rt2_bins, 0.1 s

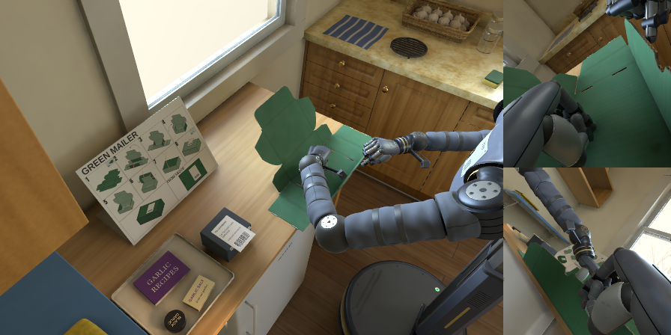R 401 -65 953, 51 62 -60, 32 51 80, 0, tips 21 44 80, 17 49 125, 6 43 75, -10 40 66, -22 39 60. L 530 -13 904, 6 -28 -96, -19 94 -29, 0, tips 21 -44 80, 17 -47 124, 6 -44 74, -10 -40 66, -23 -39 60. Base. Camera 210 882 1957, 38 -53 -76, -81 -58 0

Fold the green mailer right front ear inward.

0 126 127 127 129 127 124 255 128 128 128 128 128 128 128 128 128 128 128 128 128 128 128 128 128 128 128 128 128 255 128 128 128 128 128 128 128 128 128 128 128 128 128 128 128 128 128 128
